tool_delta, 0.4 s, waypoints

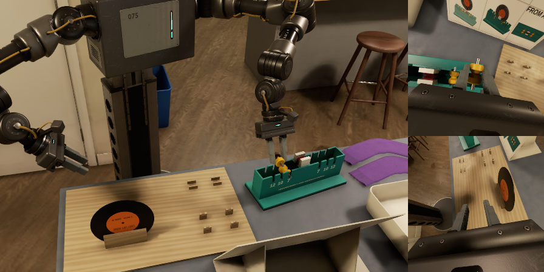R -310 724 801, 68 71 18, 25 0 -97, 34. L 254 777 912, 17 86 -48, -94 0 -33, 29. Base. Camera 956, 2 61 79, 100 -3 0

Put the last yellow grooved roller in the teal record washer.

R500500500500500500500 L468341492503500494471 B500500500
